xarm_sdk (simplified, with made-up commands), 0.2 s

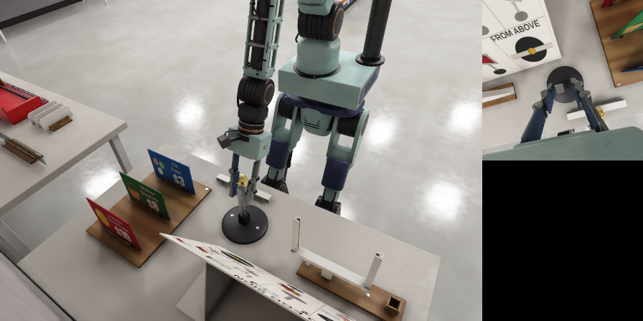R 492 -1 878, 35 -1 -94, -2 -100 0, 39. Base. Camera 931 354 1513, -58 -46 -68, -55 83 -8
arm.set_servo_cartesian([492.0, -1.2, 878.0, 179.8, -20.3, -1.2])
arm.set_gripper_position(241)
base.move(0.0, 0.0, 0.0)

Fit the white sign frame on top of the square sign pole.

arm.set_servo_cartesian([486.4, -0.3, 896.6, 179.7, -20.3, -0.9])
arm.set_gripper_position(308)
base.move(-0.2, 0.1, 0.0)
